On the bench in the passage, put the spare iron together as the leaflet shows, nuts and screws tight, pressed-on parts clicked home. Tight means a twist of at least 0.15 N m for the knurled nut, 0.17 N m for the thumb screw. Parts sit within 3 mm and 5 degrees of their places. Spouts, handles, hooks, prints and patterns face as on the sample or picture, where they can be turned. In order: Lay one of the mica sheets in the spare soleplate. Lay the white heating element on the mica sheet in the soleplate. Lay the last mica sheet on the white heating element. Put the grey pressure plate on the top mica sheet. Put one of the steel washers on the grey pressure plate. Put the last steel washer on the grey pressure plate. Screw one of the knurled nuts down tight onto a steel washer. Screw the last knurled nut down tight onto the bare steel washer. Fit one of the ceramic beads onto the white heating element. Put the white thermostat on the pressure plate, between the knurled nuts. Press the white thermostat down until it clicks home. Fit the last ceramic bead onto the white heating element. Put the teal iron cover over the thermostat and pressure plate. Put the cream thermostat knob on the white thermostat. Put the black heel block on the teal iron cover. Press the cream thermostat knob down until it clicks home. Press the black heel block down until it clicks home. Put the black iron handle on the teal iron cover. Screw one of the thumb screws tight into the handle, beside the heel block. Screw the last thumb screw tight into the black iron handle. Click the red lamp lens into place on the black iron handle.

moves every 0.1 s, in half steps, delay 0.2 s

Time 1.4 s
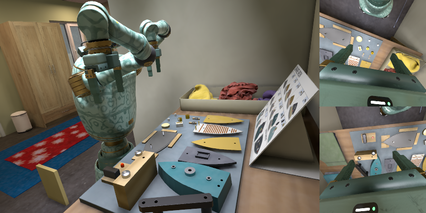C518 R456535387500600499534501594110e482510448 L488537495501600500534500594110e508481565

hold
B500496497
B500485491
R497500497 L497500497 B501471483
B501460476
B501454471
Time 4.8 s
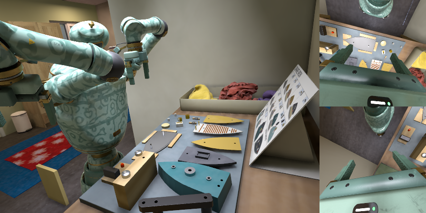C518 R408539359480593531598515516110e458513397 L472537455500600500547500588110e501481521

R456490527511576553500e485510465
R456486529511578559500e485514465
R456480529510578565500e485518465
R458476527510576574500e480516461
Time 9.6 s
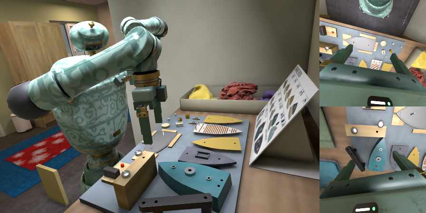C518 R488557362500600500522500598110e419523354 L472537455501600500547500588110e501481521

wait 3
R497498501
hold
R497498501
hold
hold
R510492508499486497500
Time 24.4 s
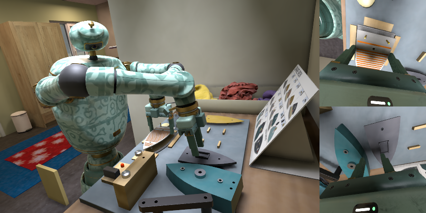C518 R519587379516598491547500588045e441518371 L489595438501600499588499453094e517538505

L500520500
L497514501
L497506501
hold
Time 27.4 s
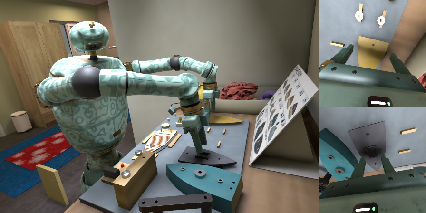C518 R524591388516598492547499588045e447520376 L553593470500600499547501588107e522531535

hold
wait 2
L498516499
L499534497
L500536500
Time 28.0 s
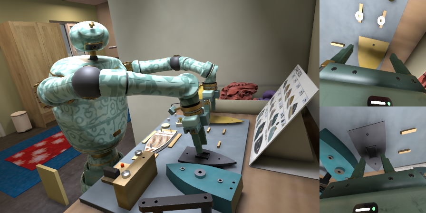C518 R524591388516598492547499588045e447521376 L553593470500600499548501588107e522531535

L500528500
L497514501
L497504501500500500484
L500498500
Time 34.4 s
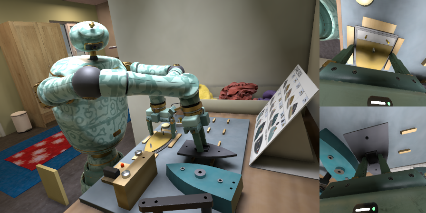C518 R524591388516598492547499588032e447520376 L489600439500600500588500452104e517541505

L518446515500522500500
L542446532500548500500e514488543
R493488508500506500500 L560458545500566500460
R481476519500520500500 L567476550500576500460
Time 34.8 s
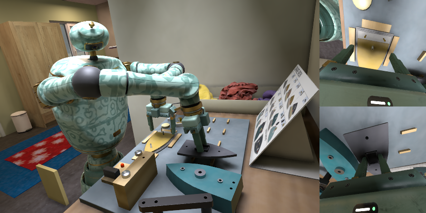C518 R524591388516598492547499588032e447520376 L491593440500600500584500446104e518537507

R464470534500538500500 L567488550500578500460
R448474549500556500500 L567496550500578500465
R439482559500568500500 L568504552500578500500
R433488563500572500500 L568508552500578500500e498542552
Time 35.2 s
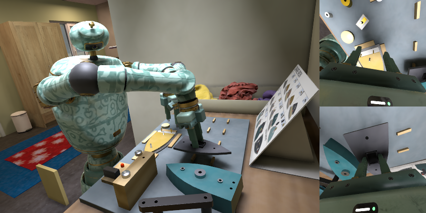C518 R521587392515598490560499580032e446517376 L505587450500600499543499410064e521540521

R431492567500574500500 L567514550501576498500e494544547
R429494568501574503500 L564518546501572498500e490542539
R429496568501574503500 L553522540501562498500
R431500569500574500500 L537526528500544500500
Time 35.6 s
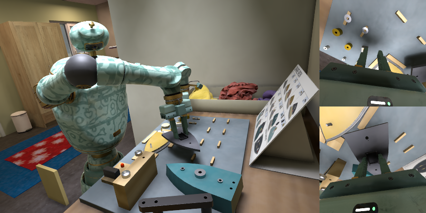C518 R507586405508598484593499538032e444512376 L520589461500600499486499401029e520548532

R433506567500572500500 L520520516500524500500
R435512564500570500500 L508508507501510498500
R448516551499556502500
R466522535499534502500
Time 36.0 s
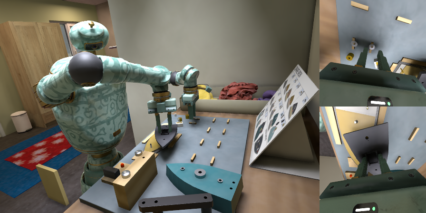C518 R492586420498598482598499482032e446512379 L530594467500600499454499411029e518555537

R483518517502518501500 L498498499
R494508506
hold
hold
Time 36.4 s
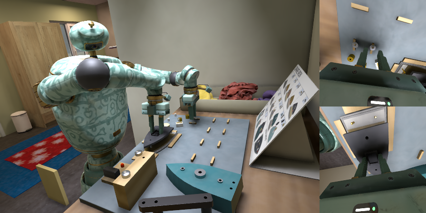C518 R484591428492598484589500454032e449516380 L530594467501600500453500412029e518555537

hold
hold
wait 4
R497496501 L500516500498500499500
R497498501 L499532502
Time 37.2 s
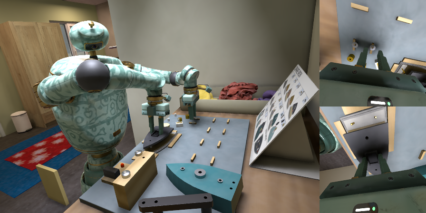C518 R484592428492598485589500454032e449517380 L530594467501600500453500412029e518555537

R499504502 L497532501
R499508502 L497524501
R497512501 L497514501
R497516501 L500502500500500500486
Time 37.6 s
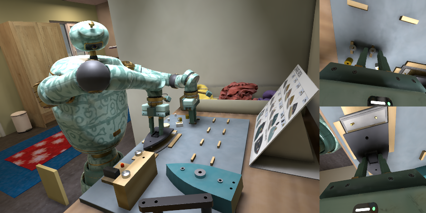C518 R484593428492598485589500454032e449517380 L530600467501600499453500412029e517559538

R497516501
R499512502 L497498501
R499504502
L497500501500500500496
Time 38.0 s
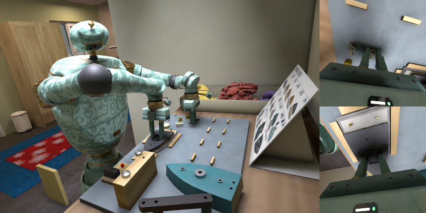C518 R484597428492598485589500454032e450520380 L530601467500600499453499412018e516561538

L500500500
L500496500
L500482500
L500468500
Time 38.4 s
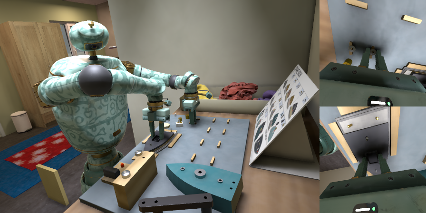C518 R484598428492598484589500454032e450520380 L530601467500600499453499412018e516561538

L498464499
L497468501
L499480502
hold
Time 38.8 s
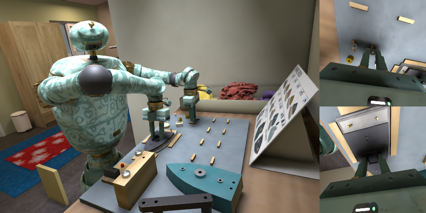C518 R484598428492598484589500454032e450520380 L530595467501600499453499412018e518557538

hold
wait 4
R498502499500502500510
R498502499500502500509
hold
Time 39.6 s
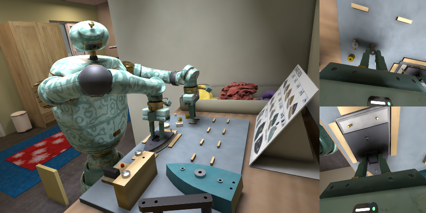C518 R484598428492598484589500454032e450520380 L530594467500600499453499412018e518555538

hold
R501488496
R503468491
R513454471501506496500 L490490492
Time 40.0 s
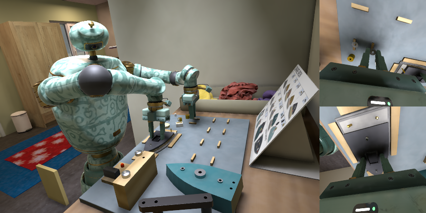C518 R484598428492598485588500453041e450520380 L530594467500600499453499412018e518555538

R528452440505514491500 L476478479
R537460414508518490500 L456474457
R542470402510520489500 L433476433
R545476399510522489503 L418482422
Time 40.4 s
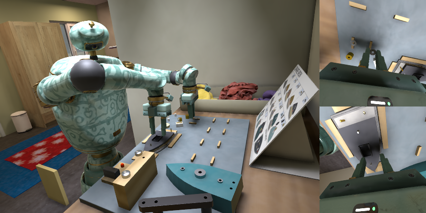C518 R487590421494599487586498448041e445516376 L527592465501600499453499412018e519553536

R545480397509522488500 L413488418e493490413
R546486395509522488500 L412492415e484496407
R545490397510522489500 L412496415
R547492398510522489500 L413500416
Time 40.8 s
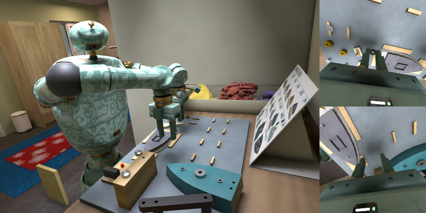C518 R497584399501600495576496435044e435516366 L511588449501600500453500412018e519549520

R547494398510522489500 L413502416
R547498400510522489500 L413506416498500499500
R543504405510520491500 L418512422e446510413
R534508423509516493500 L433518438
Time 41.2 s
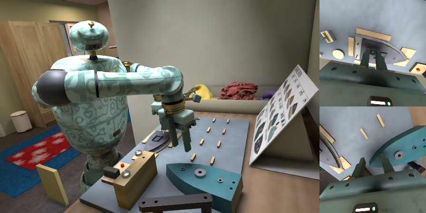C518 R507582376509600503564497423044e432520362 L492588431500600500453500412018e513547498

R525514449506510494500 L459524460
R516512474503506497500 L480522480
R507506492
hold
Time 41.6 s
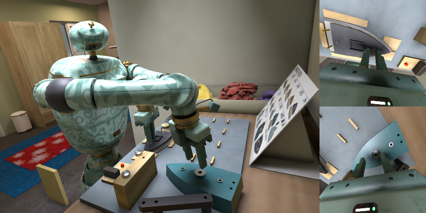C518 R515584359515599509554500416044e435525364 L478592417501600500453500412018e503550484

hold
hold
hold
hold
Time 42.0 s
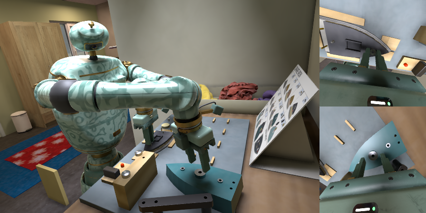C518 R516585358515598509553500415044e436526365 L477593416500600499453500412018e502551483

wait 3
L499502502
L499506502
L500508500
L500510500
L497512501
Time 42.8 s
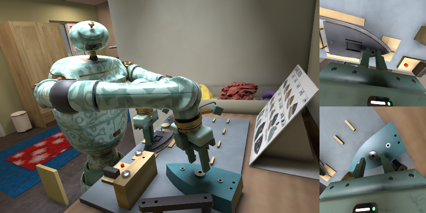C518 R516585358515598509553500415044e436526365 L477594416500600499453500412018e502551483

L499514502
hold
hold
hold
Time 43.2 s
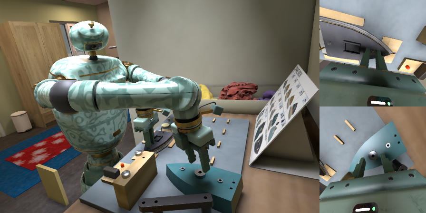C518 R516585358515598509553500415044e436526365 L477597416501600499453500412018e501553484

hold
hold
L498500499500500500510
hold
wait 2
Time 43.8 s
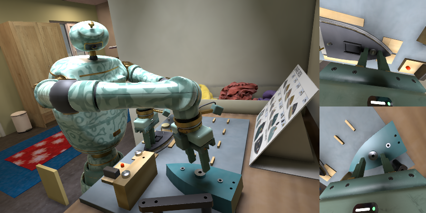C518 R516585358515598509553500415044e436526365 L477597416500600499453500412028e501554484

L499488502
L502468505500498500500
L520454522500494500500
L543454547500490500500
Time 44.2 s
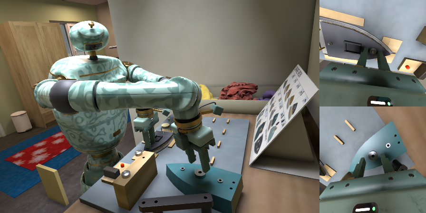C518 R516585358515598509553500415044e436526365 L477596416500600499453500412028e501553484

L560464568500484500500
L571476581500482500500e551486582
L574488584502480501500
L576494585502480501500
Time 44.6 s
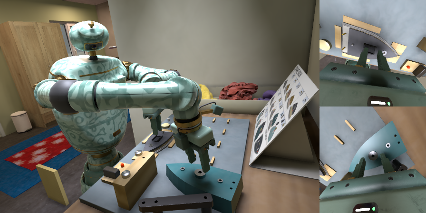C518 R516585358515598509553500415044e436526365 L487587427501600499461499408028e510546492

L576498585500480500500
L576500585500480500500
L577504587502480501500e516508593
L576508585502482501500
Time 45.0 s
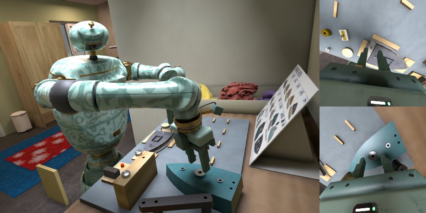C518 R516585358515598509553500415044e436526365 L504586445501600498476499403028e518545513

L574512584503482499500
L574512584503480499500
L571516581500482500500
L567518575500482500500
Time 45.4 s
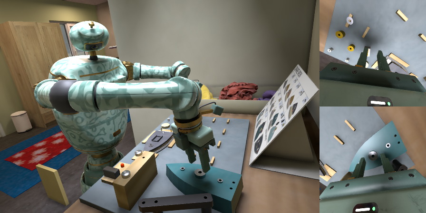C518 R516585358515598509553500415044e436526365 L521588464501600499490499401028e521547533

L554520562501486498500
L536520541501490498500
L520516522
hold
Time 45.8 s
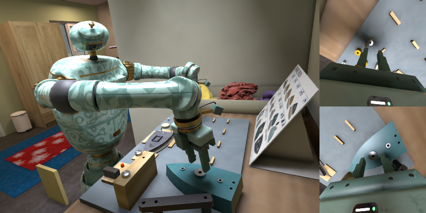C518 R516585358515598509553500415044e436526365 L534592479501600499502499400028e518549548

L501500503
hold
hold
L498498499
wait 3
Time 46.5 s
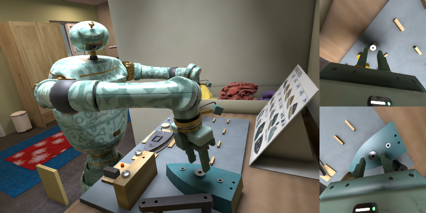C518 R516585358515598509553500415044e436526365 L536594480501600499503499400028e518550551

hold
hold
L500498500
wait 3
L500516500
L501534498
L500536500
L500526500
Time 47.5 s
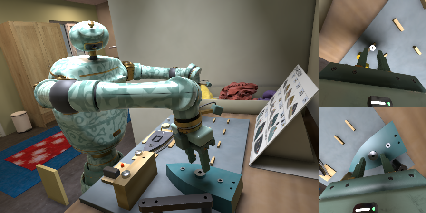C518 R516585358515598509553500415044e436526365 L536595480501600499503499400028e518551550

L497514501
hold
hold
L497500501501500503487
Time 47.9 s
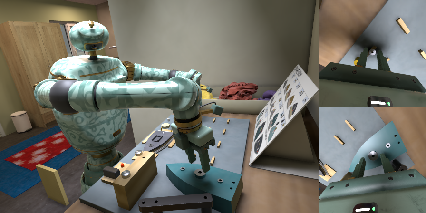C518 R516585358515598509553500415044e436526365 L536601480501600499503499400028e517554550

hold
hold
hold
L499498497
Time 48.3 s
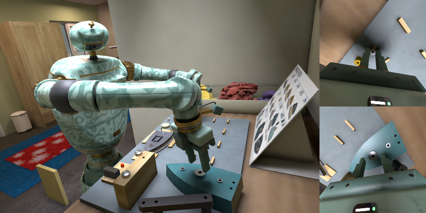C518 R516585358515598509553500415044e436526365 L536601480500600500503500400019e517554550

L497478497498500499495
L490456492
L467444473
L443444452
L427458438e514476443
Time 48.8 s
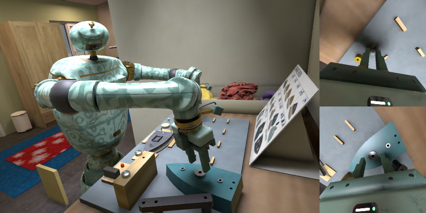C518 R516585358515598509553500415044e436526365 L535596479500600499503499400018e518551550

L419474430e511484434
L415486429e507486426
L414492426500498500500e503488420
L414500426e496494416
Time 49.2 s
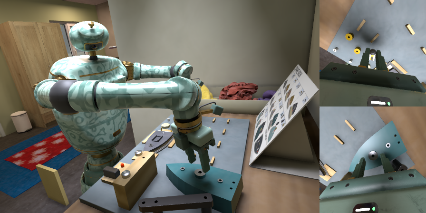C518 R516585358515598509553500415044e436526365 L523588468501600499503499400018e521546538

L416506427e491500414
L421514431
L430520441
L451524459
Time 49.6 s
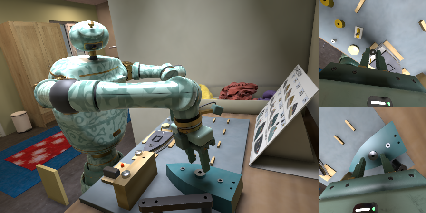C518 R516585358515598509553500415044e436526365 L504587452501600500504500400018e520544520

L473526480
L489516494
hold
hold
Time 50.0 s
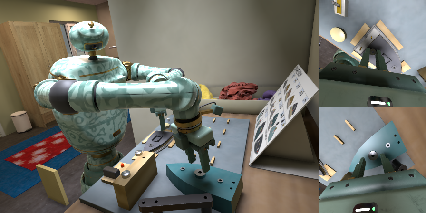C518 R516585358515598509553500415044e436526365 L491593441501600500504500400018e517547508

hold
L500500500
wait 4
L499500502
L499504502
L499508502
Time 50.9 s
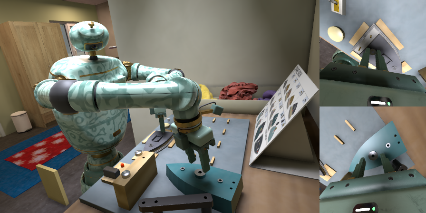C518 R516585358515598509553500415044e436526365 L490593441500600500504499400018e517547508

L499510502
L497514501
L497514501
L499508502
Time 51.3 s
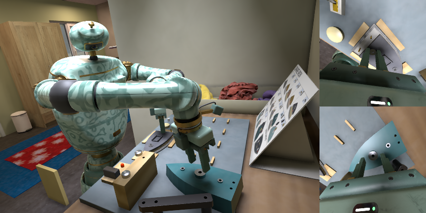C518 R516585358515598509553500415044e436526365 L490595441500600499504499400018e516549508

L500502500
hold
hold
hold
L497500501500500500510
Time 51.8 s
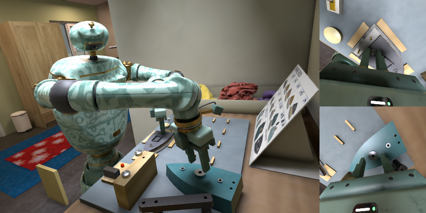C518 R516585358515598509553500415044e436526365 L490597441500600500504499400018e516550508

L497500501500500500509
hold
hold
L499488502
L501468503
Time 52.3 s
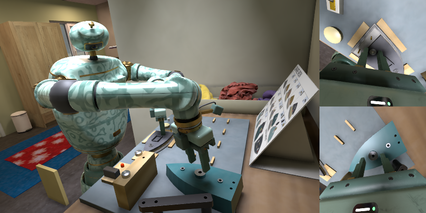C518 R516585358515598509553500415044e436526365 L490597441500600499504499400027e516550508

L514454520500488500500
L534452546500470500500
L550462569500458500500e522464576
L558476582500450500500e517476593
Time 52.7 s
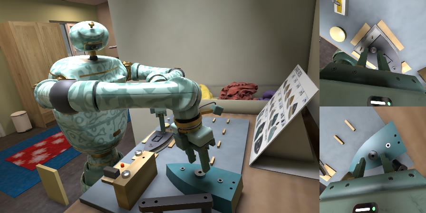C518 R516585357515598509553500415044e436526365 L491591443500600499508499400027e518545510

L562490588500446500506e511484604
L566500589502444501500e503490603
L566508589502444501500
L563512591502444501500
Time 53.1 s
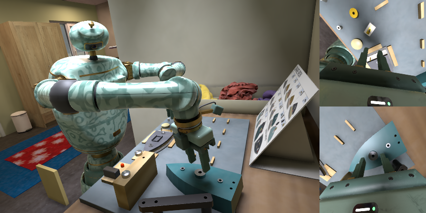C518 R516585358515598509553500415044e436526365 L502586457501600499538499407027e521539530

L560518587500448500500
L556522580500450500500
L545524563503460499500
L530524541503474499500
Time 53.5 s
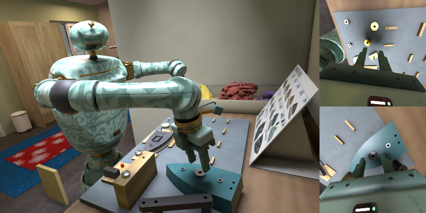C518 R516585358515598509553500415044e436526365 L518589479500600499576499434033e519539552

L515518522500488500500
L505508508500496500500
hold
L498498499
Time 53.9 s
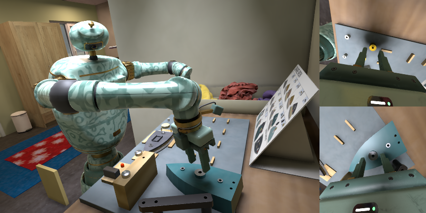C518 R516585358515598509553500415044e436526365 L525594489500600499588500452033e516540561

hold
hold
hold
hold
L497516501
